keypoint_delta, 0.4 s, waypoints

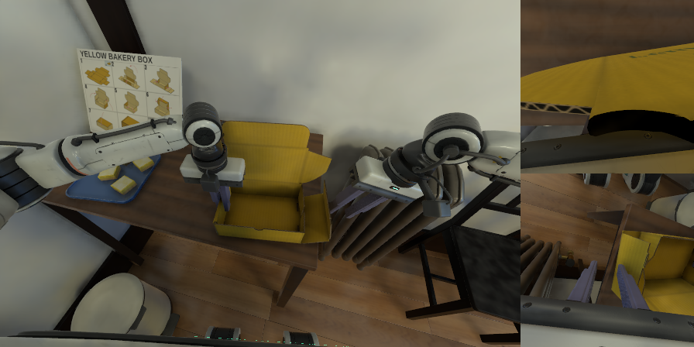R 204 424 252, -30 95 10, -95 -31 10, 40. L -100 452 283, 0 100 0, 99 0 -10, 9. Base. Head 3 49. Camera 1268, 0 75 66, 100 0 0

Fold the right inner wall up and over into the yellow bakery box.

R465481502505500503497498503 L501501500497500499506500498 B500500500 E501500
